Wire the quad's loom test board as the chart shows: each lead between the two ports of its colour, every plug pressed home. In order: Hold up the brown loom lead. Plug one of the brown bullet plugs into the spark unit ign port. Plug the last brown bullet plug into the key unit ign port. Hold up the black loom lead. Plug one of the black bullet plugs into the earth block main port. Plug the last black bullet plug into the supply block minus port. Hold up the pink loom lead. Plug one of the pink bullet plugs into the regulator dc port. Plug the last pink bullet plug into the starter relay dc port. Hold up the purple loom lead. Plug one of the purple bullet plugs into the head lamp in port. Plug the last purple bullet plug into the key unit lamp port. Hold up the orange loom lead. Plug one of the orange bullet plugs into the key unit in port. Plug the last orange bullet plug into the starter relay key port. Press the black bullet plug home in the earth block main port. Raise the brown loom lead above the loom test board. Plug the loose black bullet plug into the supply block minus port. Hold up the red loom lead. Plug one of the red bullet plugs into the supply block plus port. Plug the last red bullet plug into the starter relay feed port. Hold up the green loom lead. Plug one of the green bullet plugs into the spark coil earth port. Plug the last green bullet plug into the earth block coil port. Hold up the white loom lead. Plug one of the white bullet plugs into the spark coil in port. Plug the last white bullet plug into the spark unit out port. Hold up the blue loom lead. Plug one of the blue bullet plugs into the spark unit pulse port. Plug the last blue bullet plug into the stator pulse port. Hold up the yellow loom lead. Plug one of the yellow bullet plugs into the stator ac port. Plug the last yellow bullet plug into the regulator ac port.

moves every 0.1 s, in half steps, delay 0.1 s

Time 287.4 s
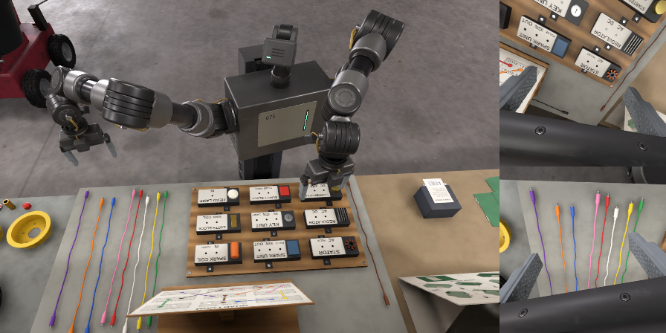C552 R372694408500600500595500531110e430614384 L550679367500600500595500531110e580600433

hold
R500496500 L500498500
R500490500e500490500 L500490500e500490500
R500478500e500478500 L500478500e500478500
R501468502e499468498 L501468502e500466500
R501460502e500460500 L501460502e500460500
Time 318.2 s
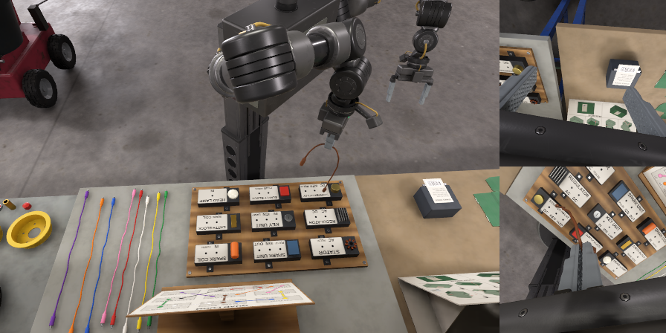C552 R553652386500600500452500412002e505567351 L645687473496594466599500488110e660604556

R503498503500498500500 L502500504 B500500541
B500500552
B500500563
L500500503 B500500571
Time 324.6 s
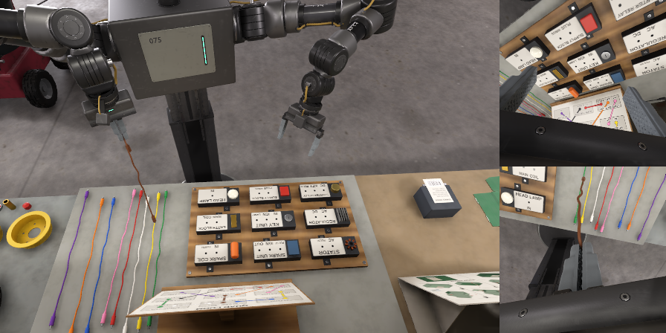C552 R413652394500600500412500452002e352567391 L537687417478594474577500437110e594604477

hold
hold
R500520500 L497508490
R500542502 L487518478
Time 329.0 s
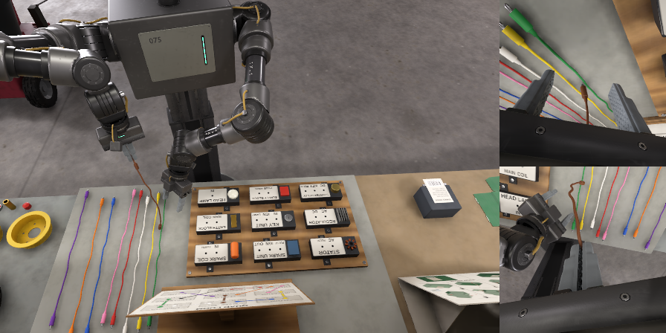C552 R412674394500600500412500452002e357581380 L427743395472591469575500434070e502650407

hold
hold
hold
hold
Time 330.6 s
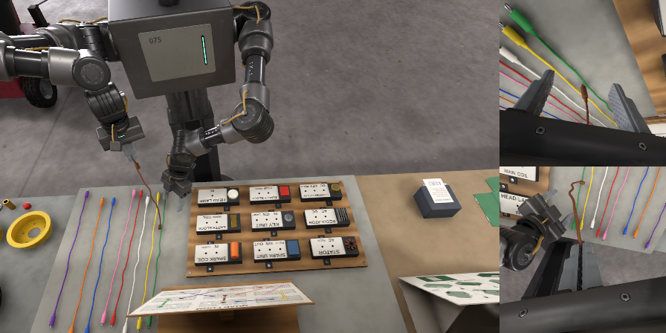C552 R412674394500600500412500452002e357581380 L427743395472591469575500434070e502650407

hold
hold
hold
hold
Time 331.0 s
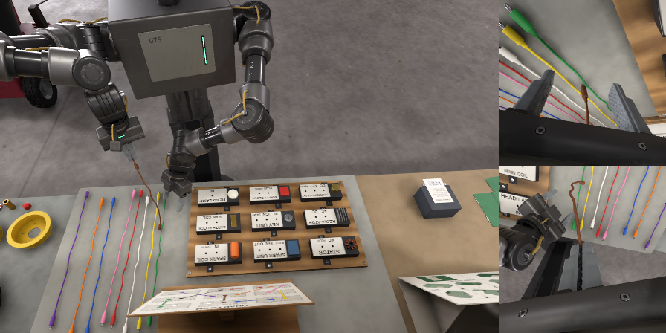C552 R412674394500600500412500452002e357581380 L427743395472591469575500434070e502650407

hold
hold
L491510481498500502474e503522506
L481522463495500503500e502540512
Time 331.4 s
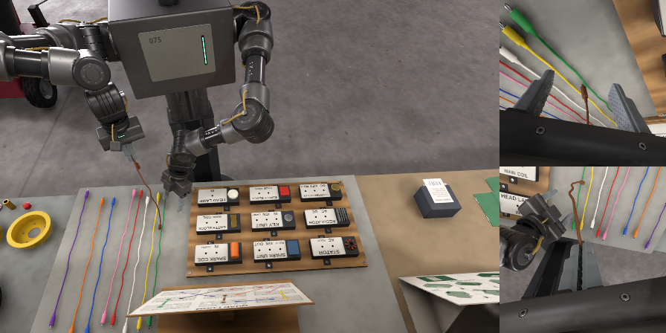C552 R412674394500600500412500452002e357581380 L427743395472591468575500433070e502651408

L475532448493500505500
L470534441493500507500
L467532443493500505500e478538515
L468526451495500503500e474538517
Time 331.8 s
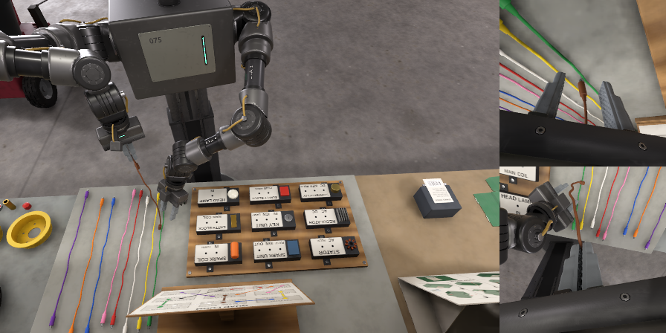C552 R412674394500600500412500452002e357581381 L422750384469588465575500434044e499659411

L471520462
L474514470498500502460
L484508484498500502460
L495502493500500500460
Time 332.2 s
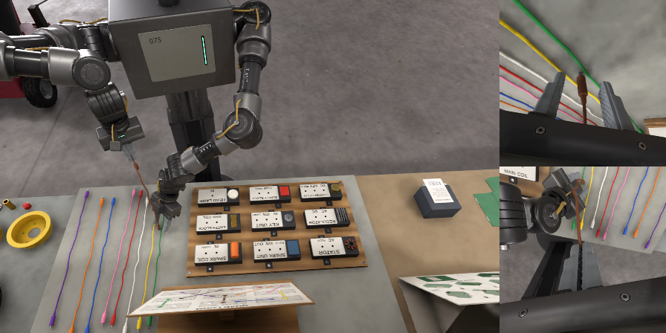C552 R412674394500600500412500452002e357581381 L416754376468587464575500433043e493663413

L500498500500500500464
hold
hold
hold
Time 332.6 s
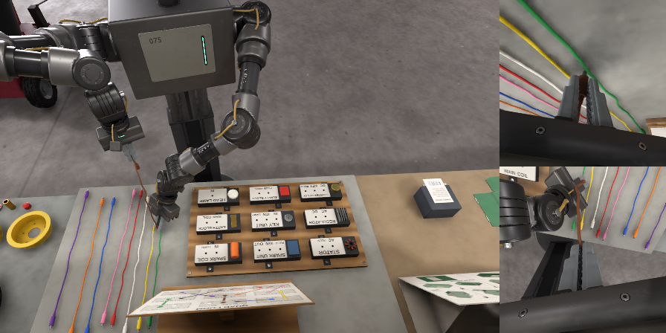C552 R412674394500600500412500452002e357581381 L416754376468587463575500434011e493663413

hold
L500496500
L506478499
L517454496
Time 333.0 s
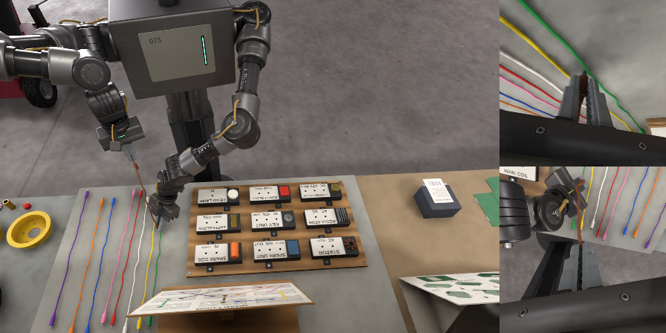C552 R412674394500600500412500452002e357581381 L416753376468587463575500433010e494662412

L534424490e544446476
L550402489500502500500e560430472
L577402482502506500500e584422475
R504500499500502500500 L602422476502510498500
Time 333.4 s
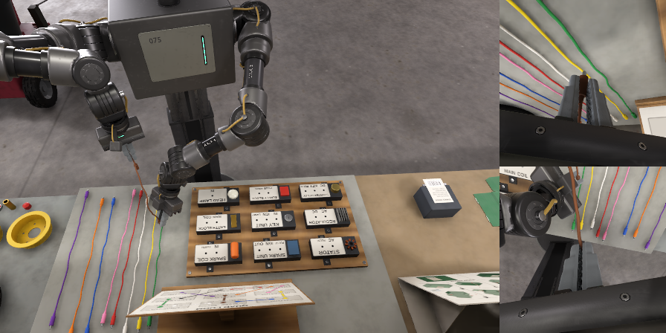C552 R412674394500600500412500452002e357581380 L424737374467587463574499433010e507649407

R519502491500512498500 L623452470503514496500
R541506479503522496500 L636476468503518496500
R567510465507538493500 L640494466502520498500e614470522
R589512452510550489500 L642500467502520498500e603472526
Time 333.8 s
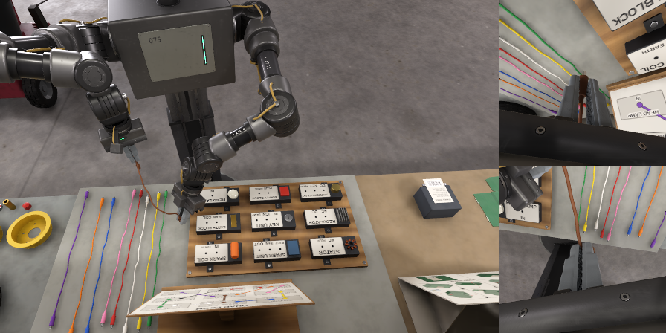C552 R417675391502600502408502462002e361583378 L449728368466588468567499425010e530641409

R605514444512558489500 L640500466502518498500e595474531
R609516442514562490500 L638500466502518498500e584478534
R611516442514564490500 L638500466502520498500e570480532
R611516440515564490500 L640502468502520498500e558480530
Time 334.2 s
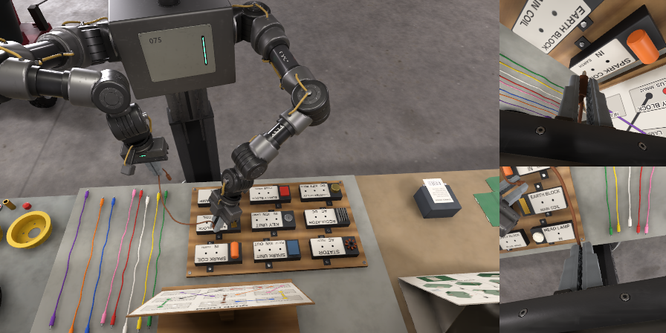C552 R439678380511599508401510504002e374591374 L478728361463589474556499417010e547636415

R611514440517562492500 L638500468500518498500e547482527
R613514441519562493500 L636502468500518500500e534490519
R613516441521562495500 L617522473500516500500e515508510
R611516438521562495500 L592540478500512500500e496526499
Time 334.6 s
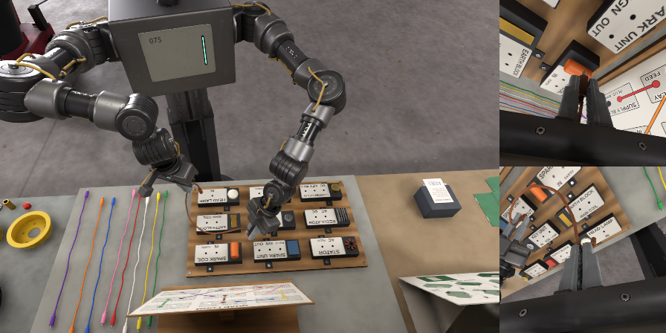C552 R461681368520597515413511547002e391599372 L506729355460589480544500410010e554635419

R605514442521560495500 L552550489500506498500e485532494
R594512450521552497500 L521546497500502498500
R572508463516540498500 L502528500
R548504476510526497500
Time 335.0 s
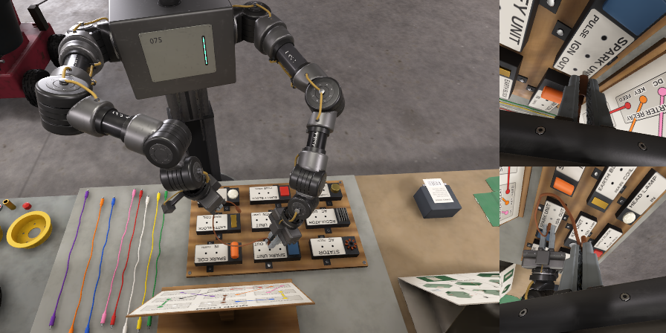C552 R482684356529594520438502578002e410608375 L516738353459590483540500408010e552640419

R524502487504514499500
hold
hold
hold
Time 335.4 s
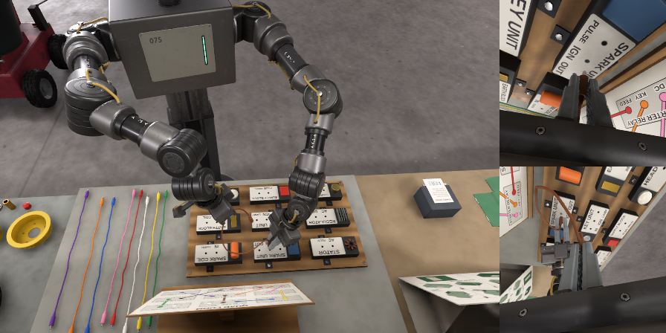C552 R487685354531593520445500583002e414609376 L516738353459590482540500408010e552640419

hold
hold
hold
hold
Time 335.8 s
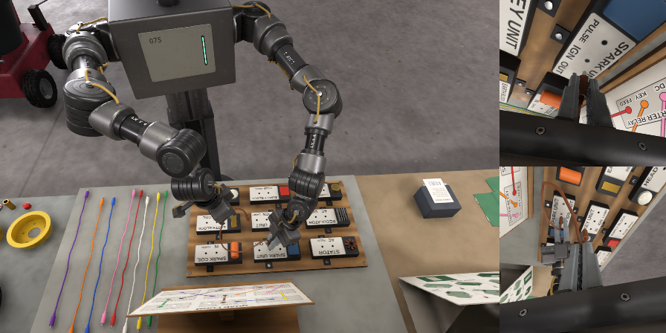C552 R486685354531593520445500583002e414609376 L515738353459590482540500408010e552640419

hold
hold
hold
hold
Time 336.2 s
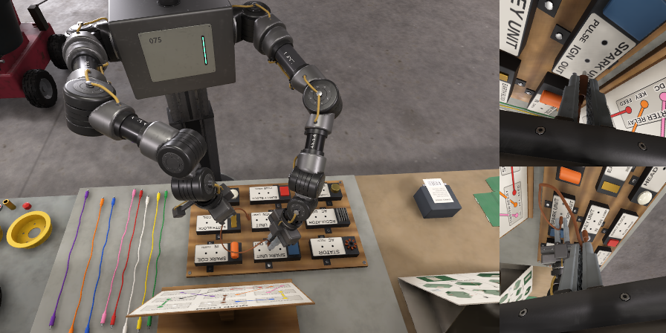C552 R486685354531593520445500583002e414609376 L515738353459590482540500408010e552640419

hold
hold
hold
hold
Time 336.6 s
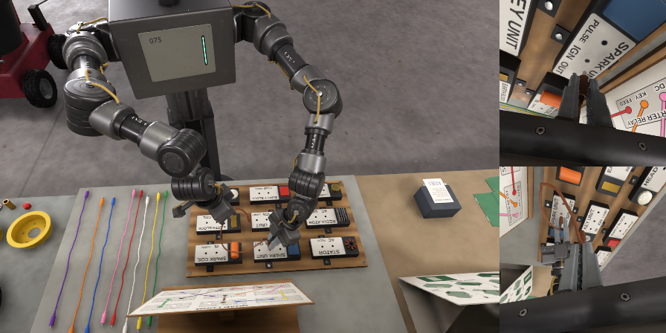C552 R486685354531593520445500583002e414609376 L515738353459590482540500408010e552640419

hold
hold
hold
hold
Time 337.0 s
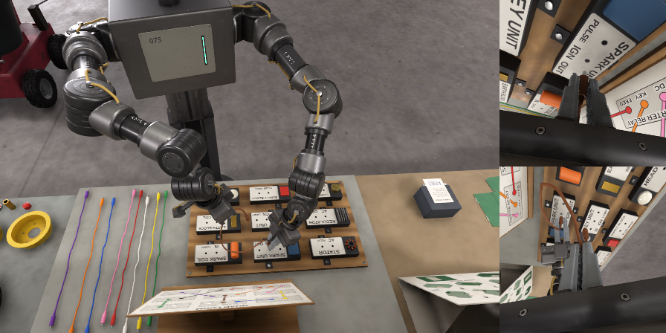C552 R486685354531593520445500583002e414609376 L515738353459590482540500408010e552640419

hold
L500504500497500506500
L502508500496500512500
L506510501494500513500
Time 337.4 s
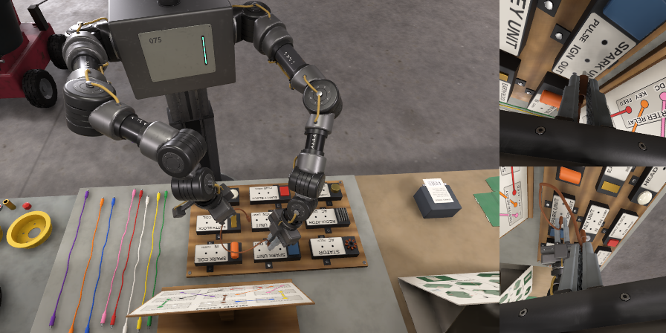C552 R486685354531593520445500583002e414609376 L515739353457588481540500408010e553642420

L506510501494500513500
L504514501495500509500
L502520500497500506500
L500520500
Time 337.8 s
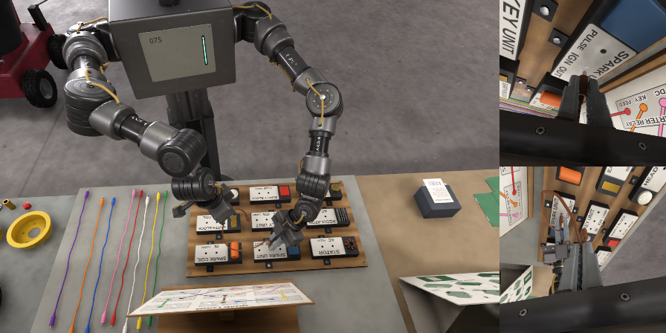C552 R487685354531593520445500583002e414609376 L517742353450584478540500408010e554647422

L498522502
L498522500
L498524500
L498524500
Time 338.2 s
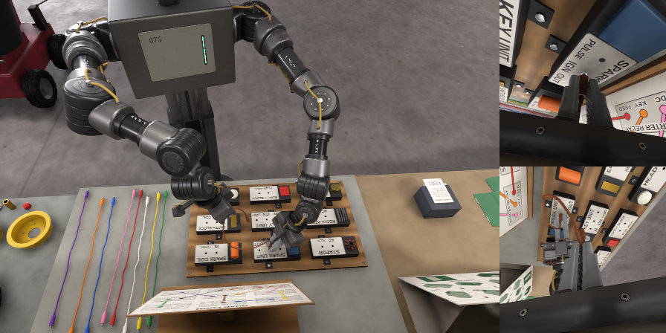C552 R486684354531593520445500583002e414609376 L517744353450583478540500408010e553649422

hold
hold
hold
hold
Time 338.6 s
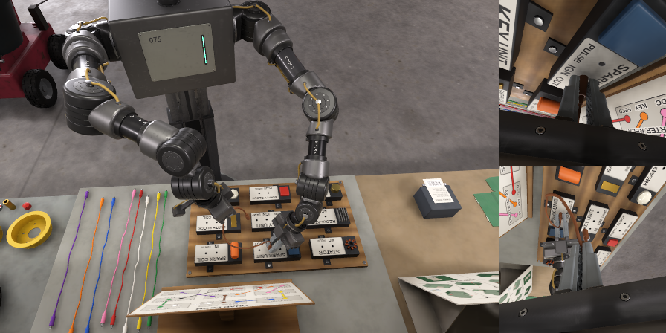C552 R486684354531593520445500583002e414609376 L517745353449583478540500408010e552650422

L498504500
L498496500
L498494500
hold
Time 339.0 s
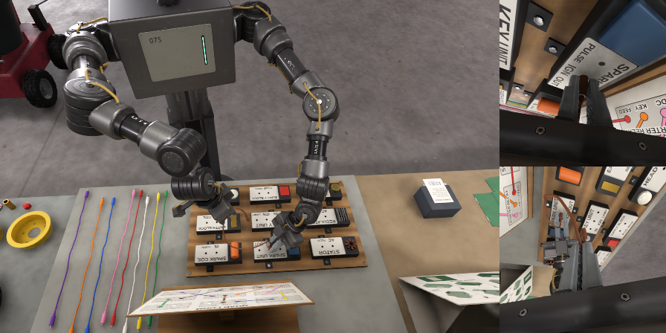C552 R487685354531593520445500583002e414609376 L517745353450584479540500408010e553649422

R499498504 L500494500
hold
hold
hold
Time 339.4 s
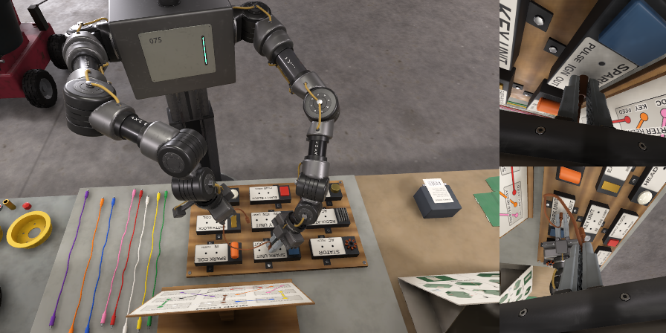C552 R487685354531593520445500583002e414609376 L517745353450584479540500408010e553649422

hold
hold
hold
hold
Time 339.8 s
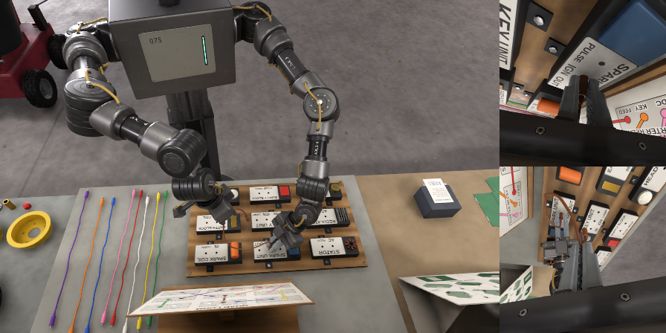C552 R487685354531593520445500583002e414609376 L517745353450584479540500408010e553649422

hold
hold
R498498502
hold
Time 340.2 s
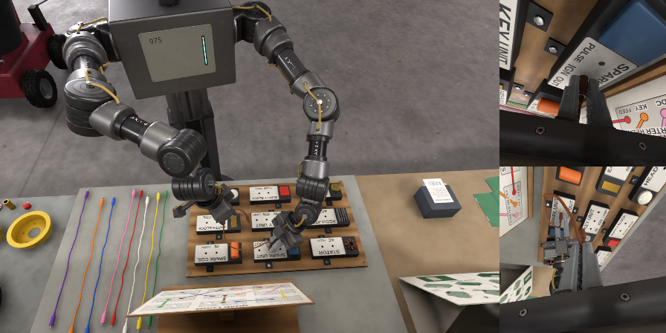C552 R487685354531593520445500583002e414609376 L517745353450584479540500408010e553649422

hold
L498496500498500500513
L498500500
hold
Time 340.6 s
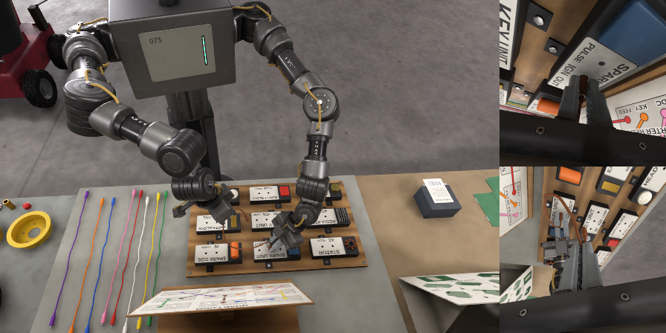C552 R487685354531593520445500583002e413609376 L517745353451584479540500408010e553649422

L500498500
L509488507
L519470511
L524446519
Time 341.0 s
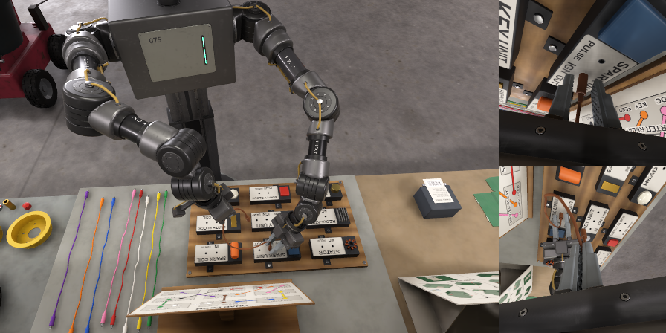C552 R486685354531593520445500583002e413609376 L517743353450584478540500408023e556647423

L516428528502500500540
L493412539502500500540e556432532
L469402546502500500532e551424529
L455396548503502494500e536418519
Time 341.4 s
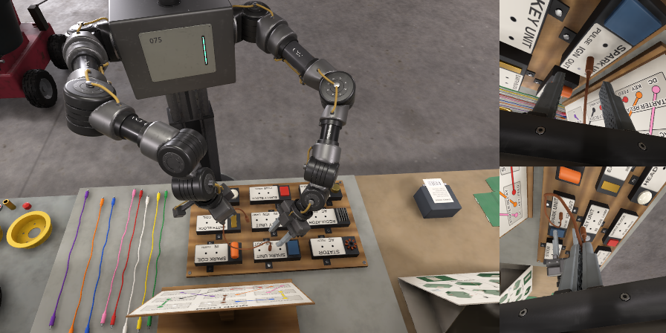C552 R487685354531593520445500583002e413609376 L519728359450584478540500408059e567633429

Re500502500 L454398544506502487500e513414506
L462416529511502477500
R500500500 L476440513514500470500
L488464502514500472500
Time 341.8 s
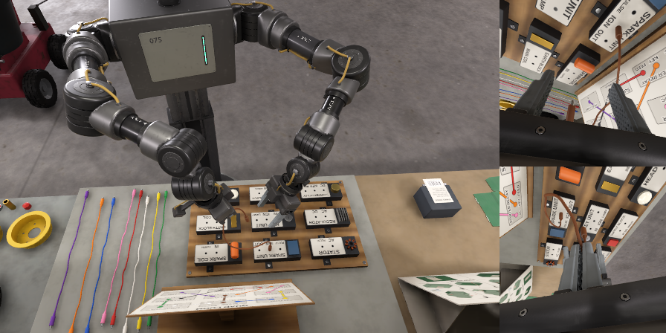C552 R487684354531593520445500583002e414609376 L511709367460590482540499408070e565617427

L494480499511500481500
L498494500505500491500
hold
L500500500
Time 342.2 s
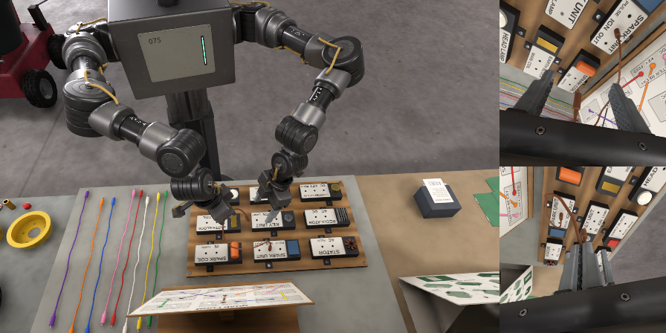C552 R486685354531593520445500583002e414609376 L509705367471595487540500408070e560613423

R500500500
hold
hold
hold
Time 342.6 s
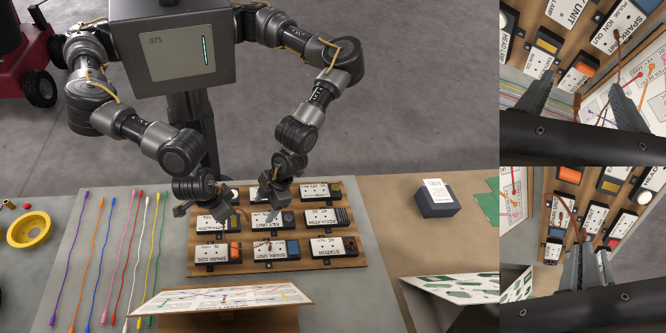C552 R487685354531593520445500583002e414610376 L509705367471595487540500408070e560613423

L498500500
R500498502
hold
hold
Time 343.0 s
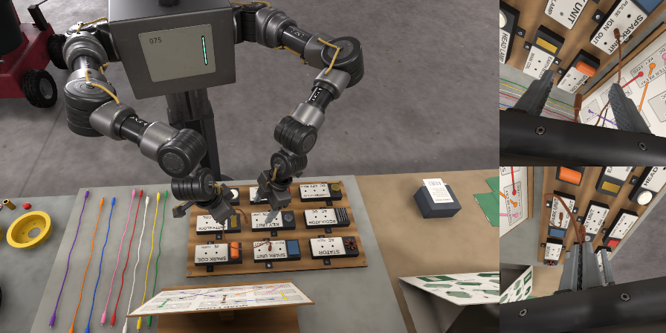C552 R487685354531593520445500583002e413609376 L509705366471595487540500408070e560613423

hold
R500500500
hold
hold
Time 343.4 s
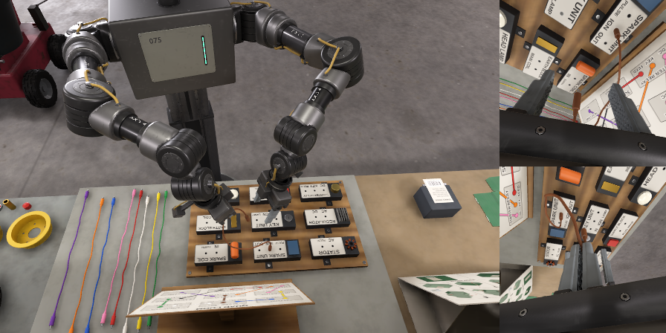C552 R486685354531593520445500583002e414609376 L509705366471595487540500408070e560613423

hold
hold
hold
hold
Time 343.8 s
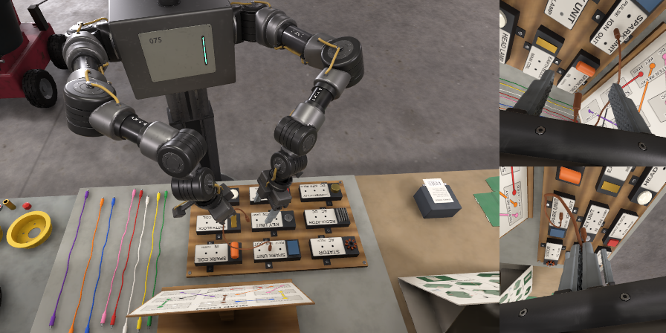C552 R486685354531593520445500583002e414609376 L509705366471595487540500408070e560613423

hold
hold
hold
L483500492503500496474
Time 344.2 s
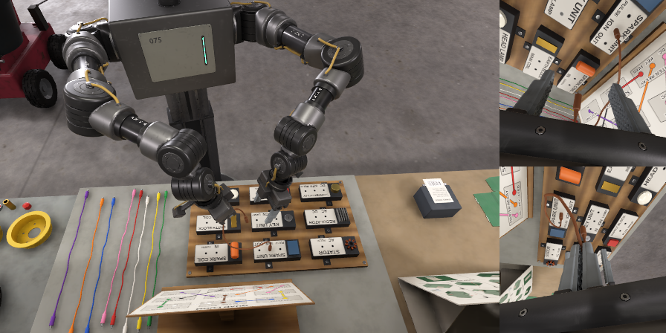C552 R486685354531593520445500583002e414609376 L509705366471595487540500408070e560613423

L464504483503500494500
L452506479503500494500
L454510480
L460510482500500498500
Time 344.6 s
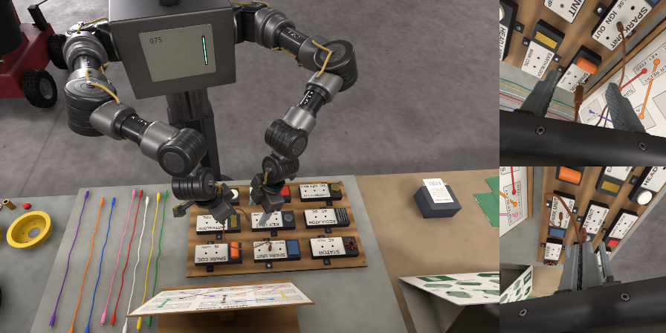C552 R486685354531593520445500583002e414609376 L502706363474596489540500408047e551614417

L469510488
L483504494
hold
L500500500
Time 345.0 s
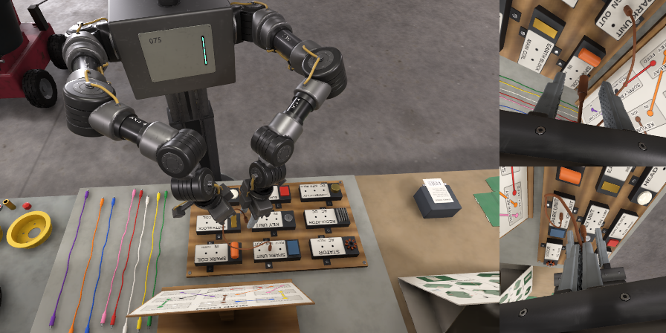C552 R486685354531593520445500583002e414609376 L497708361475596489540500408044e547615415

L500500500500500500460
L500500500500500500460
L500500500500500500460
hold
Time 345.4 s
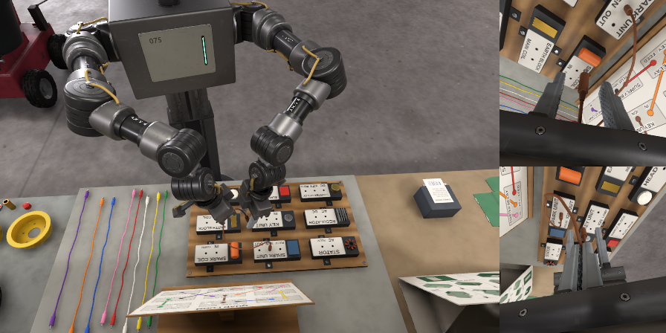C552 R486685354531593520445500583002e414609376 L497708361475596489540500408044e547615415

L500500500500500500460
hold
hold
hold
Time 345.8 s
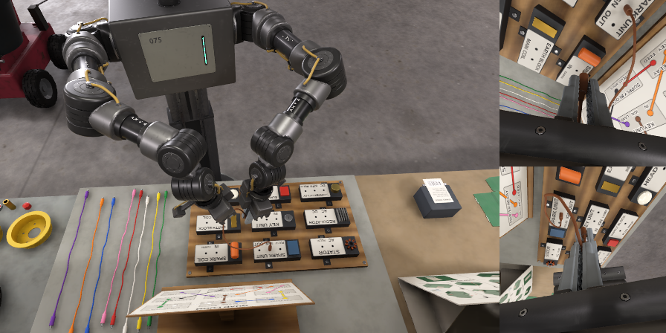C552 R486685354531593520445500583002e414609376 L497708361475596489540500408010e547615415

hold
hold
L500498502
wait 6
L502500500
hold
hold
hold
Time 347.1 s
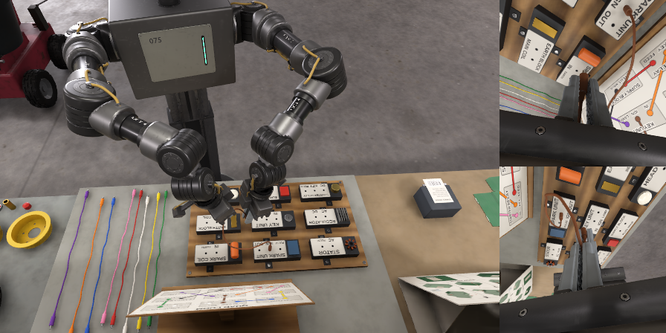C552 R486685354531593520445500583002e414609376 L497708361475596489540500408010e547615415

R500500500500500500528
hold
hold
hold
hold
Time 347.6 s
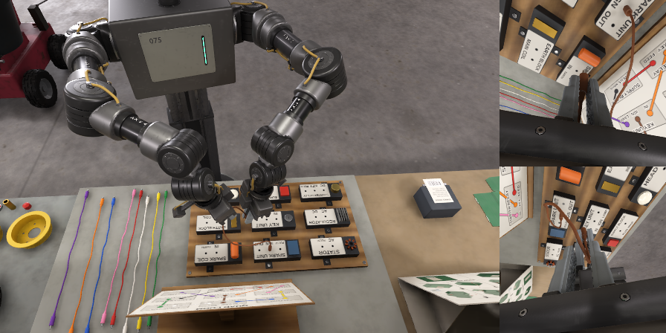C552 R486685354531593520445500583030e414610376 L497708361475596489540500408010e547615415

hold
hold
hold
R492490499 L505502509500498502500
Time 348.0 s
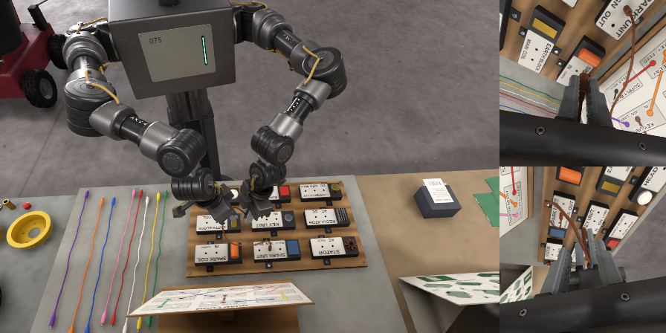C552 R486685354531593520445500583030e414610376 L497708361475596489540500408010e547615415

R478476495 L515506520497492504500e528502516
R452462494502506502514 L531514539495486507500e564508537
R422456497503514506500 L547520557492480511500e593520559
R394468506502526512500 L557534570490476515500e605540577
